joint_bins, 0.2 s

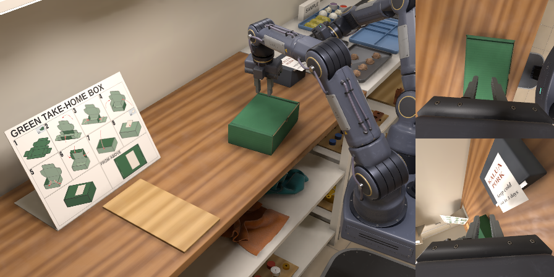R joints 22 22 -20 86 53 70 -20, 522 -373 138, 55 63 -55, -41 -37 -83, 23. L joints -32 41 -4 67 -6 76 -57, 518 -23 160, 1 -18 -98, -100 -6 0, 30. Torso joints 392. Base. Camera -158 1454 1065, 43 -71 -56, -86 -51 -1

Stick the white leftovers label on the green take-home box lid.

140 122 120 127 134 132 142 53 134 133 132 112 135 132 123 69 128 128 128 128
